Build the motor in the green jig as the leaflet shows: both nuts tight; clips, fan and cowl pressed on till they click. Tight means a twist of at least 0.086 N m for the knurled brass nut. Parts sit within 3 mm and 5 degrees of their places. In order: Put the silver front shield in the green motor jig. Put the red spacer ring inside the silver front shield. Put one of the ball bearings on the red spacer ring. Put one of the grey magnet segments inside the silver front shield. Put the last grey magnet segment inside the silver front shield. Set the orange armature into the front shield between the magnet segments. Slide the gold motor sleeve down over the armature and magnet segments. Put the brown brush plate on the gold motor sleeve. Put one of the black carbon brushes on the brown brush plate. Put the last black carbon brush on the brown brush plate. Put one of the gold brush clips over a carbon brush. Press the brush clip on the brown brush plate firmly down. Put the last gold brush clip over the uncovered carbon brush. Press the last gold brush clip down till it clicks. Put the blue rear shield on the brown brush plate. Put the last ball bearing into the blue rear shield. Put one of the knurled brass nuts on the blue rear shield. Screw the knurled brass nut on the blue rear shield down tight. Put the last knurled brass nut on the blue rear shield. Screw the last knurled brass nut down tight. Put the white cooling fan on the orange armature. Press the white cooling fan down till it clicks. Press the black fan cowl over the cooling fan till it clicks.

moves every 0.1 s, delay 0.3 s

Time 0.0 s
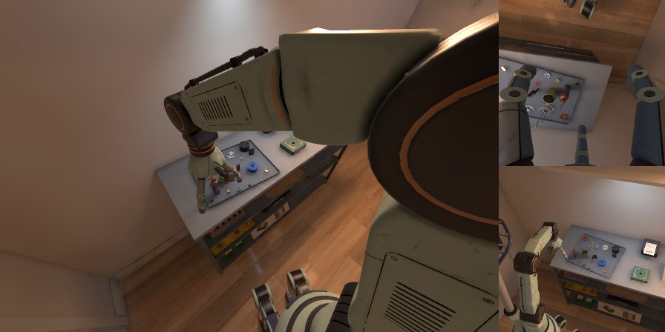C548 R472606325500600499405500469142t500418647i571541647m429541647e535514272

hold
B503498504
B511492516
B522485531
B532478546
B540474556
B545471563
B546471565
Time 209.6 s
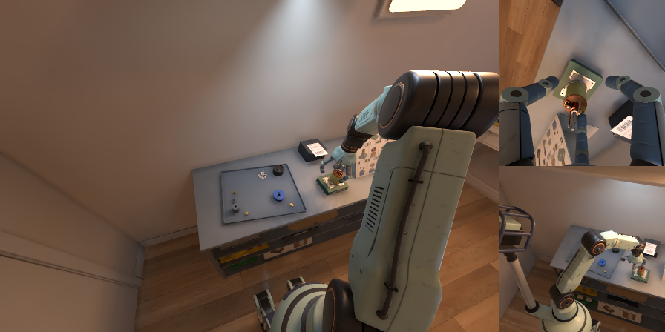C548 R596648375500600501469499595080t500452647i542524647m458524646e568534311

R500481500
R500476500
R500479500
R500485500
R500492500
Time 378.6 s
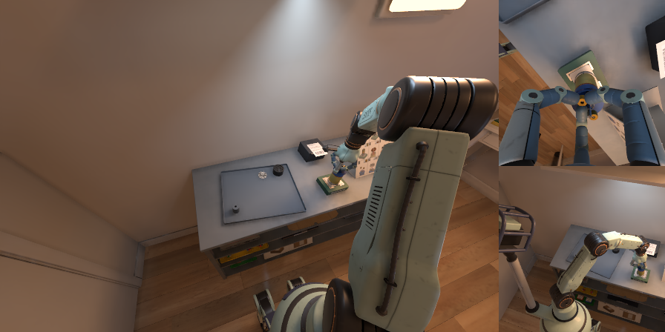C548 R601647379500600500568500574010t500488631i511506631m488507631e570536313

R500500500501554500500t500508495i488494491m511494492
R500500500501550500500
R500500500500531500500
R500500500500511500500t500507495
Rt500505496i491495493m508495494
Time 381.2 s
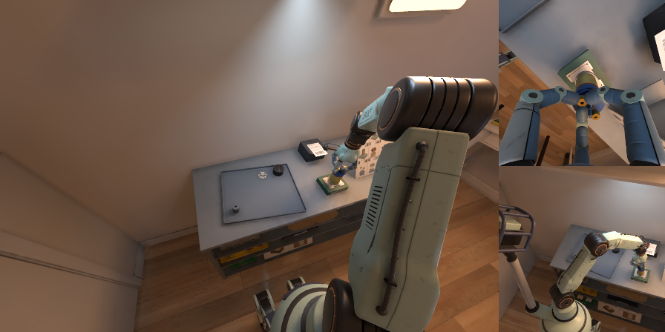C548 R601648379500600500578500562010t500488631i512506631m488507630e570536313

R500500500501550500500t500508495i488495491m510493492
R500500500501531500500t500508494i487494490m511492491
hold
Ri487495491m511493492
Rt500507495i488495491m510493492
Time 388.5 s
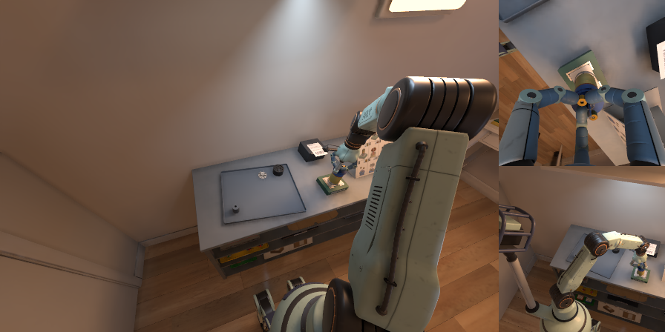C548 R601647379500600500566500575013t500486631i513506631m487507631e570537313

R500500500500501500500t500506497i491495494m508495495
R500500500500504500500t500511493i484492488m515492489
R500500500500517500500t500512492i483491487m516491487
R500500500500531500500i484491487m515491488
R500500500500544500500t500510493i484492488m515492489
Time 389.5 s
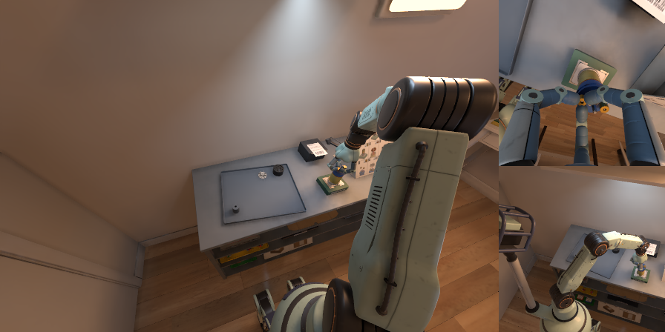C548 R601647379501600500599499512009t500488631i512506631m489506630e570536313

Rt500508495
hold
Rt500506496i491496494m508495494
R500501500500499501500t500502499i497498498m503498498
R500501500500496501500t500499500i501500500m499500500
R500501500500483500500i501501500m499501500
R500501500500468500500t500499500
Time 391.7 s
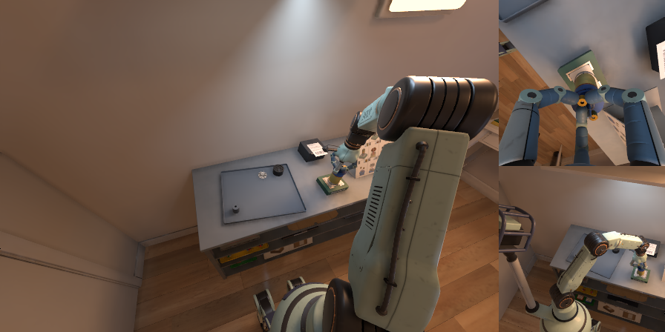C548 R601648379501600500566499575013t500487631i513506631m487507631e570536313

R500500500500544500500t500510493i486493490m514492489
R500500500500552500500t500509494i487494491m513493490
R500500500500554500500
R500500500500550500500t500508494i488494492m512493491
R500500500500532500500i489494492m511493491
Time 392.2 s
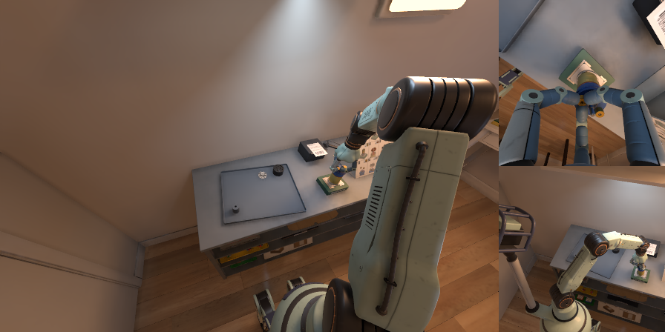C548 R601648379500600500591500541009t500488631i511506631m488507631e570536313

hold
Ri489495493m511493492
Rt500507495
Rt500506496i492496495m508495494
Rt500502498i497499498m503498498
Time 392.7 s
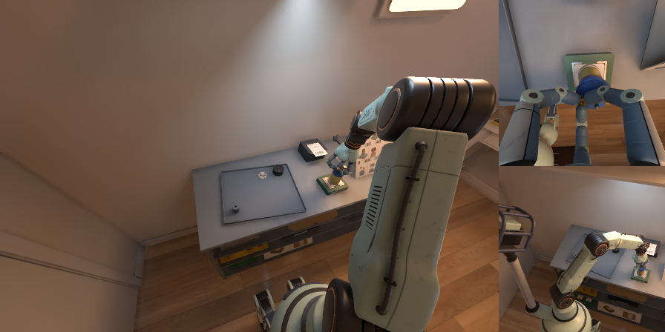C548 R601647379500600500597500474009t500488631i511506631m488507631e570537313

R500501500500496500500t500499500i501500500m499501500
R500501500500483500500i501501500
R500500500500469500500t500499500
R500500500500457500500
R500500500500448500500
R500500500499446500500i500499500
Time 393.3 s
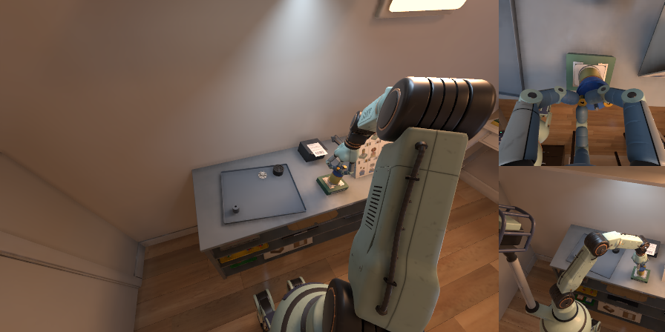C548 R601648379500600500600500492012t500487631i513507631m487507631e570537313

R500500500499450500500
R500501500500469500500
R500500500500489500500
R500500500
hold
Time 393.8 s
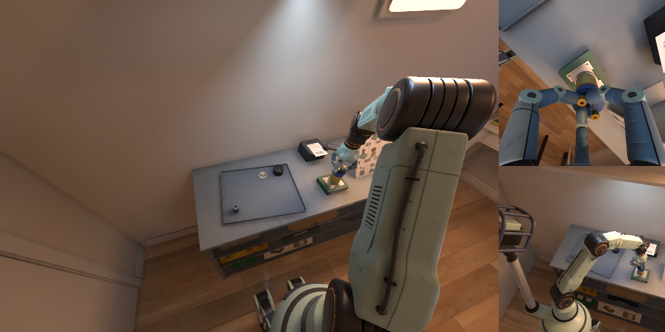C548 R601648379500600500568500573013t500486631i513506631m487507631e570537313

Rt500499501i497500501m499501501
R500500500500501500500t500504499i494498497m506497497
R500500500500505500500t500509495i487493491m513493492
R500500500500517500500t500510494i487493490m513493491
R500500500500531500500t500507495i490494492m510494493
R500500500501543500500i489495492
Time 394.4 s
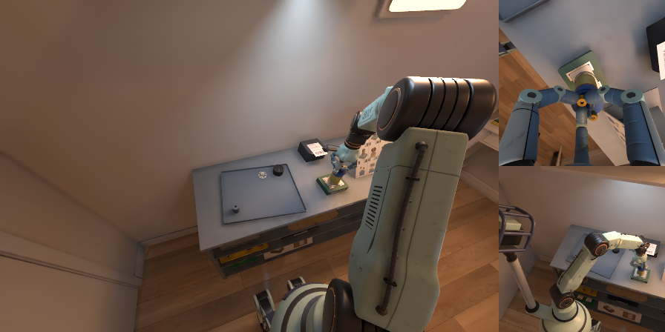C548 R601647379500600500566500575012t500486631i512506632m487507631e570537313

R500500500501552500500m510494492
R500500500500554500500t500508495i488494491m511493492
R500500500500551500500
R500500500501531500500
hold
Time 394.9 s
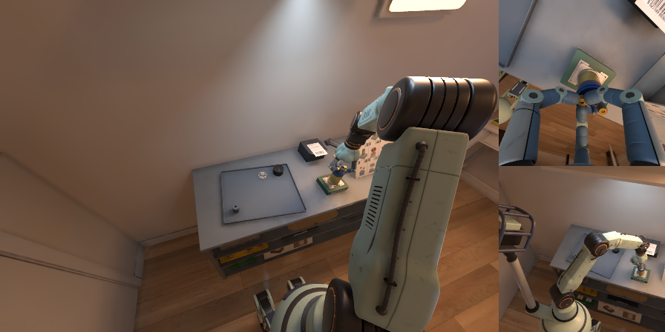C548 R601648379500600500597500522009t500488631i511506631m489507631e570536313

R500500500500502500500t500505496i491496493m508495494
Rt500504497i493498495m506496496
hold
R500500500500499500500t500503498i495498497m504497497
R500501500500498500500t500501499i498499499m502499499
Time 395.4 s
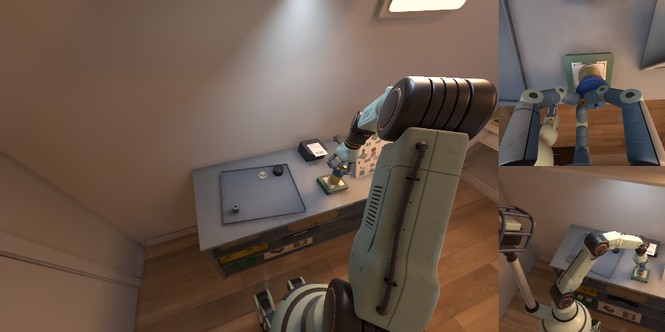C548 R601648379500600500596500474009t500488631i511506631m489507631e570537313

R500501500500496500500t500499500i501500500m499500500
R500500500500484500500t500499500i501501500m499501500
R500500500500469500500t500499500
R500501500500456500500
R500500500500448500500
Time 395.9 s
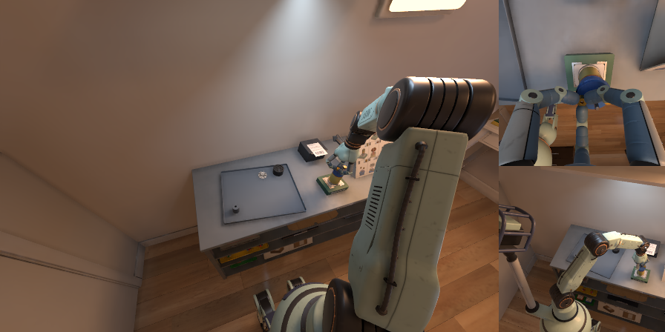C548 R601648379500600500597500477011t500487631i512506631m488507631e570537313

R500500500499446500500
R500500500499450500500i500499500
R500500500500469500500
R500500500500489500500
hold
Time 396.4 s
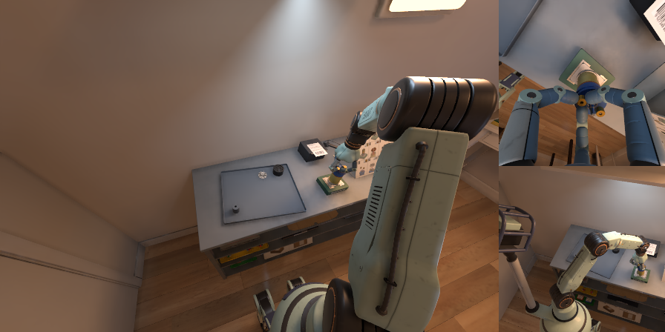C548 R601648379500600500584500554013t500486631i513507631m487508631e570537313

hold
R500500500500502500500t500502501i497500501m503499501
R500500500500505500500
R500500500500517500500t500499501i500501500m499501501
R500501500500531500500t500504497i494496495m506497495
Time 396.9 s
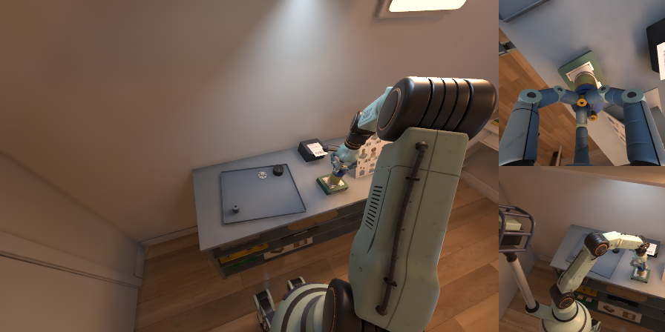C548 R601648379500600500565500576013t500486631i513506631m487507631e570537313

R500501500500544500500t500509493i487493489m512493490
R500500500501551500500t500510493i486492489m513491489
R500499500501554500500i487494490m511492491
R500499500500550500500t500508495i487494491
R500499500500531500500m511492492
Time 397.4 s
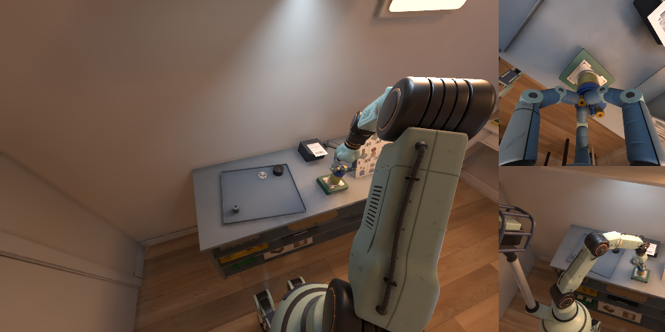C548 R601648379500600500591500541010t500488631i511505631m489508631e570537313

Ri488495491m510492492
R500500499500502500500t500507495
Ri489495492
Rm509493492
Ri489496493m509493493
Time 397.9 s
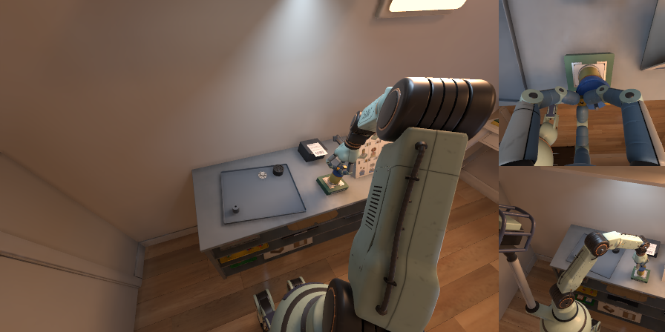C548 R601648379500600500597500475009t500488631i511505631m489507631e570537313

hold
Rt500505497i492497495m507495495
R499500500500499500500t500502499i497499498m502498498
R499500500500496500500t500499500i501500500m499500500
R500500500500483500500t500498500i501501500m499501500
R500500500500469500500
R500500500500457500500
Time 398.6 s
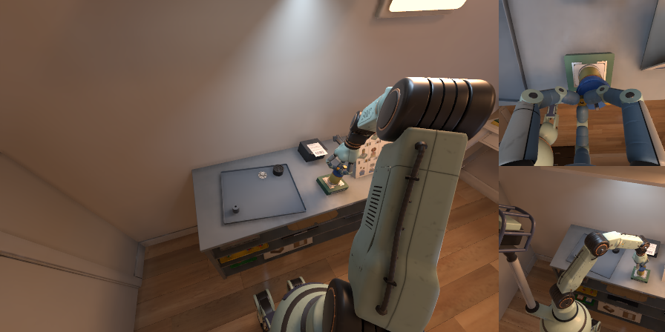C548 R601648379500600499597500476010t500487631i512505632m488508631e570537313

R500500500500449500500
R500500500500446500500
R500500500500449500500
R500500500500469500500i500499500
R500500500500488500500
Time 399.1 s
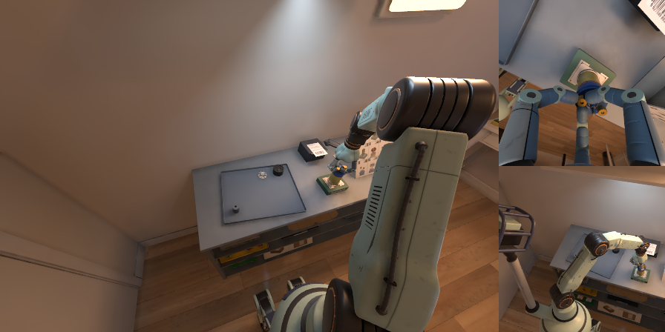C548 R601648379500600500589500545013t500486631i513507632m487508631e570537313

hold
hold
R500500500500502500500t500503501i500501500m503498501
R500500500500505500500t500504498i493497496m506497497
R500500500500517500500t500509494i486493490m512493491
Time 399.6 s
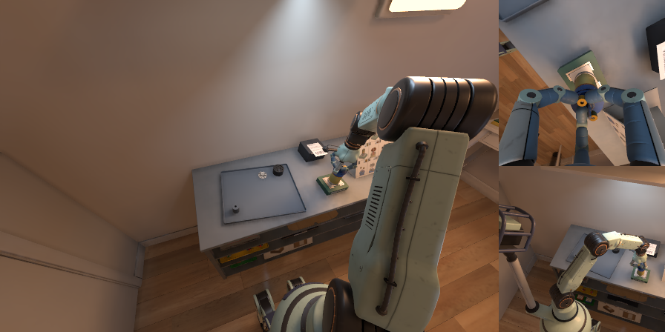C548 R601648379500600500565500576014t500485631i513506632m487508631e570536313

R500500501500531500500t500512491i482491486m516491486
R500500500500543500500t500510493i485492488m514492488
R500500500500551500500t500509494i486493490m513493490
R500500500500553500500t500508494i487493490m512493490
R500500500500551500500t500507495i488494491m512494491
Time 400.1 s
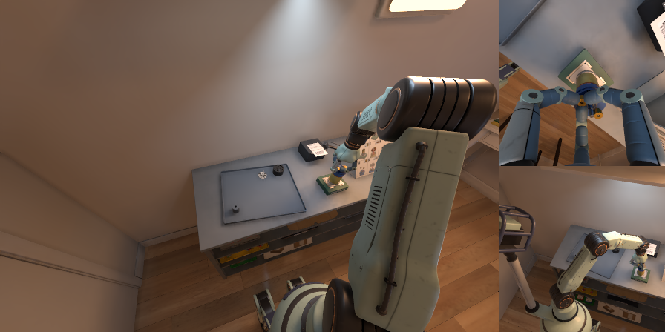C548 R601648379500600500587500549009t500488631i511506631m488506631e570537313

R500500500501531500500m511494491
R500500500501512500500i488494492m511494492
R500500500500502500500t500505497i491495494m509495494
Rt500503497i493497495m506497495
Rt500503498i494497496m505497496
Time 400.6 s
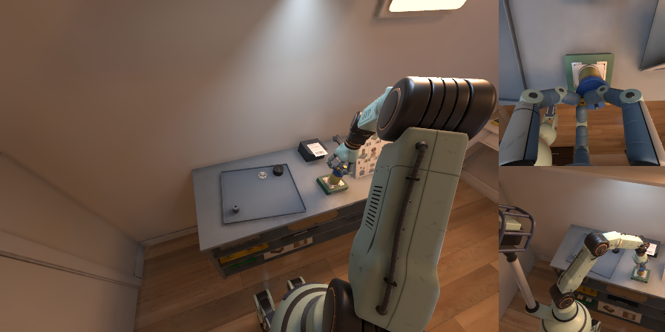C548 R601648379500600500597500475009t500488631i511505631m488507631e570537313

R500500500500499500500t500501499i498499499m502499499
R500500500500495500500t500499500i501500500m499500500
R500500500500483500500t500499500i501501500m499501500
R500500500500469500500t500499500
R500500500499456500500
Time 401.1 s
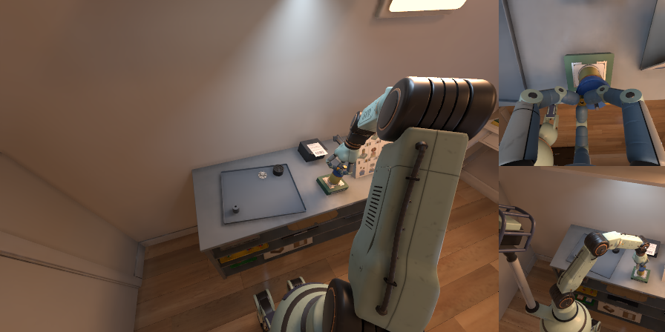C548 R601648379500600500597500475010t500487631i512505631m488507631e570537313

R500500500499448500500
R500500500500446500500
R500500500500450500500
R500500500500469500500
R500500500500488500500
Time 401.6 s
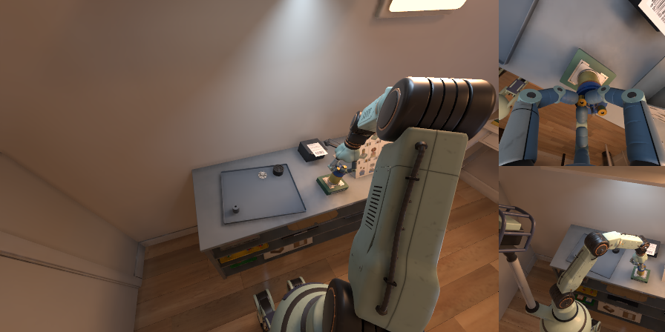C548 R601648379500600500589500546013t500486631i513507631m487507631e570537313

R500500500
hold
Rt500503501i501501501m503499501
R500500500499501500500t500504499i494497497m506497497
R500500500500505500500t500508495i488494492m511494492
R500501500500517500500t500508494i487493491m511494491
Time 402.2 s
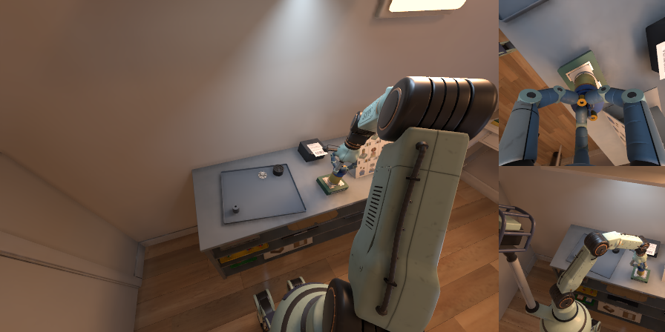C548 R601648379500600500565500576013t500486631i513507631m487507631e570536313

R500500500500531500500t500506495i490495493m509495493
R500500500500544500500t500506496
R500500500500552500500t500507495m510494492
R500500500501554500500i489494492m511494492
R500500500501550500500t500508494i488494491m511494491
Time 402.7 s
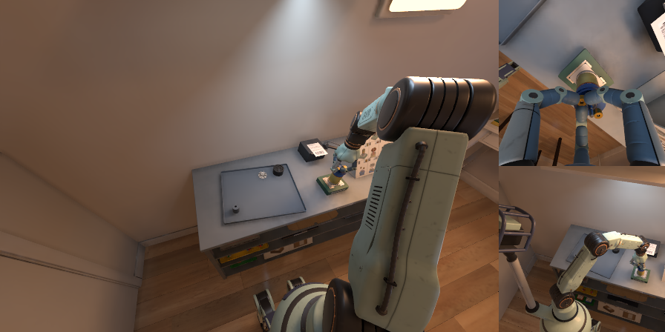C548 R601648379500600500587500550009t500488631i511506631m488506631e570537313

R500500500500530500500t500507495i489494492m511494492
R500500500500511500500
Rt500506496i491495494m509495494
Rt500504497i493497495m506496495
Rt500503498i495498497m505497497
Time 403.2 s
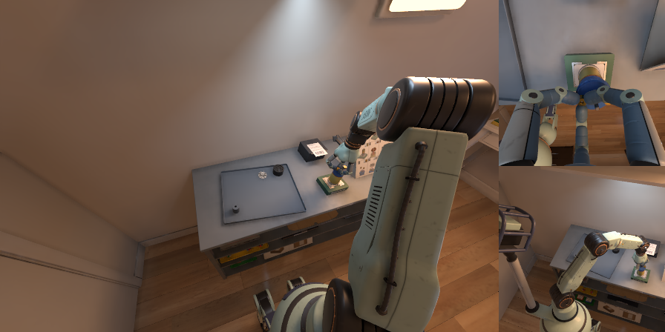C548 R601648379500600500597500475009t500488631i511506631m488506631e570537313

R500500500500499500500t500501499i498499499m502499499
R500500500500496500500t500499500i501500500m499501500
R500500500500483500500t500499500i501501500
R500501500500469500500
R500501500499457500500
R500500500499448500500
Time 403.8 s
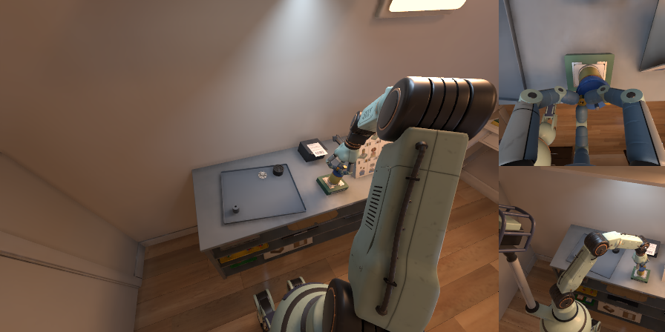C548 R601648379500600500598500480012t500486631i512506631m487507631e570537313

R500500500500446500500i500499500
R500500500500450500500
R500500500500468500500
hold
hold
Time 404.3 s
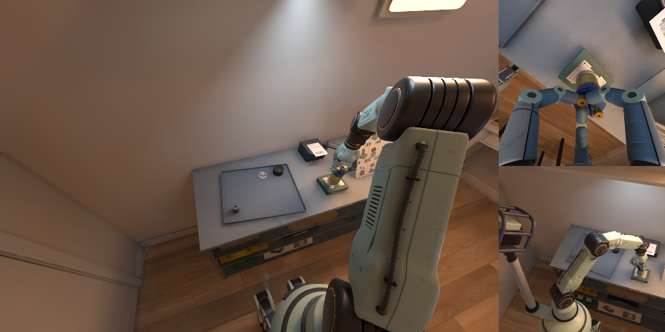C548 R601648379500600500578500562013t500486631i513507631m487507631e570537313

R500500500
Rt500498501i497499501m503499501
R500500500500501500500t500503499i494498497m505498498
R500500500500504500500t500507496i490495493m510495494
R500500500500517500500
R500500500500531500500t500507496i490495493m510495493
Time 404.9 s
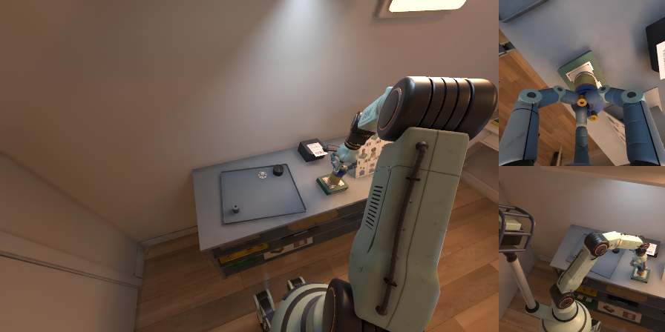C548 R601648379500600500566500575013t500485632i512506632m487507632e570536313

R500500500500544500500i489495492m510494492
R500500500500552500500t500507495
R500500500500554500500t500508495i488494491m511493491
R500500500501549500500
R500500500501531500500
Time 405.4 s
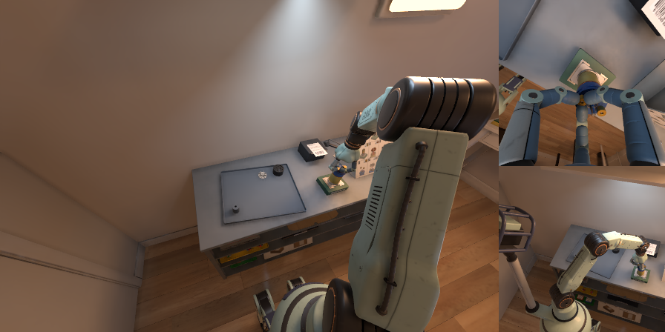C548 R601648379500600500595500531009t500488631i511506631m489507631e570537313

hold
Rt500507496i489495492m510493492
R500500500500500500500
hold
Rt500505497i492497495m507495495
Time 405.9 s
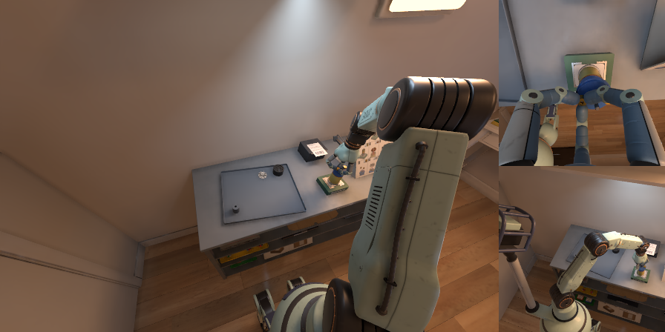C548 R601648379500600500597500474009t500488631i511506631m489507631e570537313

R500500500500499500500t500502499i497499498m503498498
R500500500500496500500t500499500i501500500m499500500
R500500500500483500500t500498500i501501500m499501500
R500500500500469500500
R500501500499456500500
R500500500499449500500
R500500500500446500500
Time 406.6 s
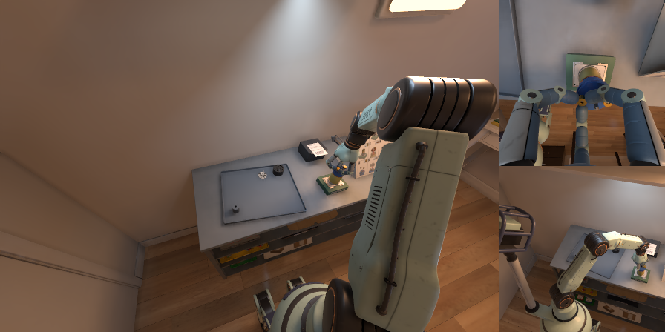C548 R601648379500600500600500492013t500486631i513507632m487507632e570537313

R500500500500450500500
R500500500500468500500
R500500500500489500500
hold
Ri500499500
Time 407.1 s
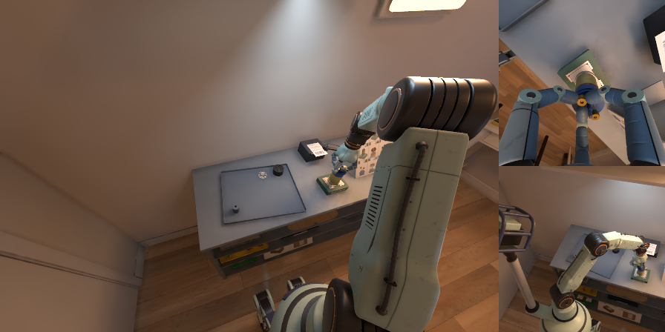C548 R601648379500600500569500573013t500485631i513507631m487508631e570537313

Rt500503501i501501501m503499501
R500500500500501500500t500504499i494497497m506497497
R500500500500504500500t500508495i488494491m512494491
R500501500500517500500t500508494i488493491m512494490
R500501500500531500500t500506496i490495493m509495493
R500500500500544500500
R500500500500551500500t500507495m510494492
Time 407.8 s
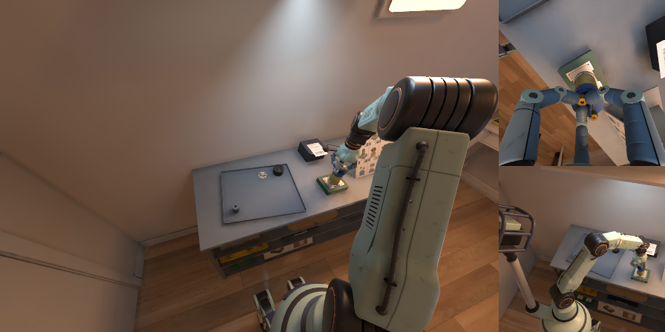C548 R601648379500600500568500574010t500488631i511506631m489506631e570536313

R500500500500554500500i488494492m511494492
R500500500500550500500m511493491
R500500500500531500500
Ri489494492m510494492
Rt500506496i491495494m508495494
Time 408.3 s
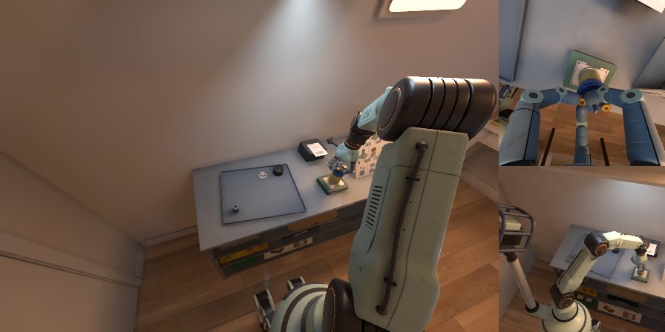C548 R601648379500600500600500501009t500488631i512506631m489506631e570537313

R500500500501500500500t500504497i493497496m506496496
hold
R500500500500500500500
Rt500503498i495498497m505497497
R500500500500499500500t500501499i498499499m502499499
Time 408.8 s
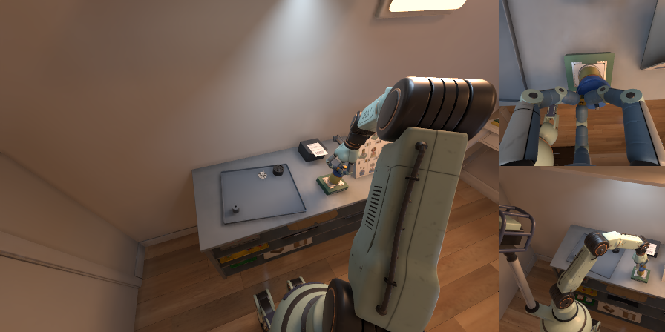C548 R601648379500600500597500474009t500488631i512506631m489506631e570537313

R500500500500496500500t500499500i501500500m499500500
R500500500500483500500t500499500i501501500m499501500
R500501500500469500500t500499500
R500501500499456500500
R500500500499448500500
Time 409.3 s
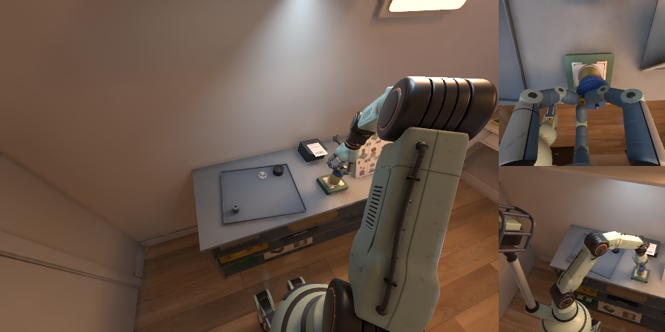C548 R601648379500600500597500477011t500487631i512506631m488507632e570536313

R500500500500446500500
R500500500500450500500
R500500500500468500500
Rm501500499
hold
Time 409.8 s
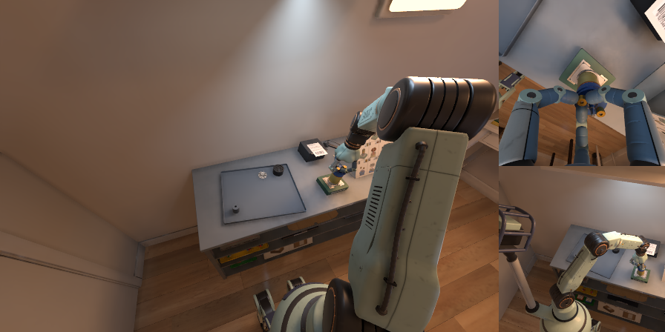C548 R601648379500600500584500554013t500486631i513507631m487507632e570537313

hold
Rt500501500i498499499m502499499
R500500500500504500500t500506497i492495495m508496495
R500500500500517500500
R500500500500532500500t500506496i491495494m509495494
R500500500500544500500t500507496i490495493m510494493
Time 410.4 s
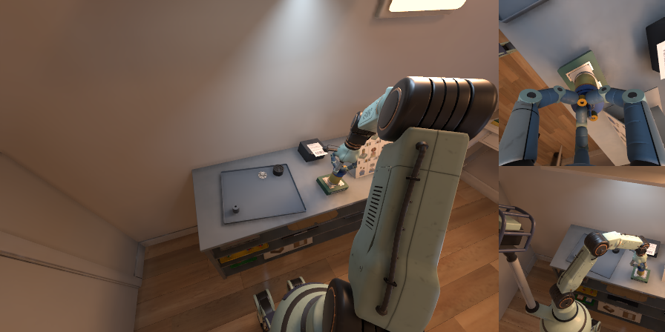C548 R601648379500600500566500575013t500486631i513507631m487507631e570537313

R500500500500551500500t500508495i489495492m511494492
R500500500500553500500i487494491m512493491
R500500500500549500500t500509494i486493490m513492490
R500500500500532500500
Ri487494490m512492490
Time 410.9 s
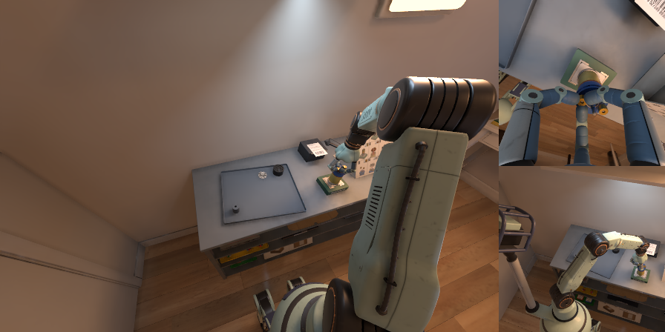C548 R601648379500600500598500521010t500488631i512506631m489506631e570537313

Rt500507495i489495492m510494492
Rt500505497i492497495m507495495
Rt500504497i494497496m505496496
Rt500501499i498499499m502499499
R500500500500496500500t500499500i501500500m499500500
R500500500500483500500t500499500i501501500m499501500
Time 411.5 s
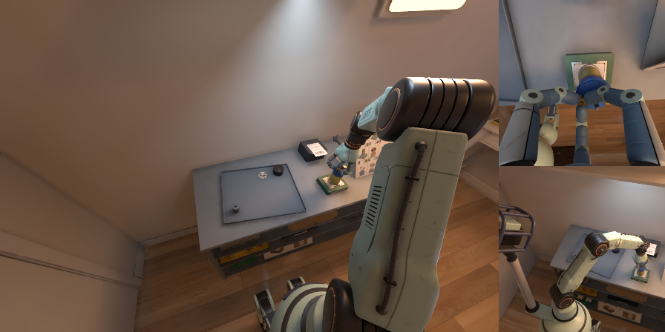C548 R601648379500600500597500474010t500487631i511506631m489506631e570537313

R500500500500469500500
R500500500500457500500
R500500500500448500500
R500500500500446500500
R500500500500450500500
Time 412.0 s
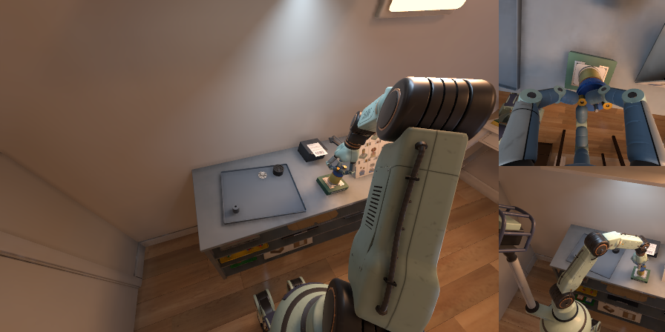C548 R601648379500600500600500508013t500486631i513507631m487507631e570537313

R500500500499469500500
hold
R500501500500498500500
Rm501500499
R500500500
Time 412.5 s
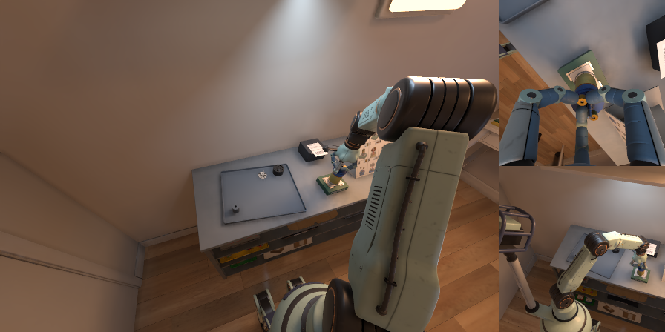C548 R601648379500600500566500575013t500486631i513507631m487507631e570537313

Ri499500500m501500500
R500500501500501500500t500504498i494497496m506497497
R500500500500504500500t500508495i489494492m511494493
R500500500500517500500t500510494i487493490m513493491
R500500500500532500500i488493491
R500500500500544500500
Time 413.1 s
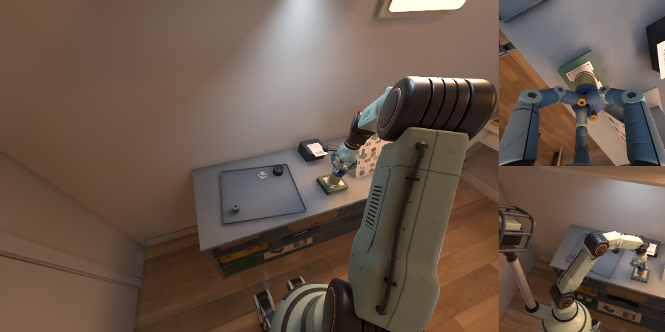C548 R601648379500600500566500575010t500487631i511506630m488506630e570537313

R500500500500551500500t500510494i486492490m513492490
R500500500501553500500t500510493i486492489m514492489
R500500500501551500500i486493490m513492490
R500501500500532500500t500509494i487493490m512493490
R500501500500511500500i488493491m511493491
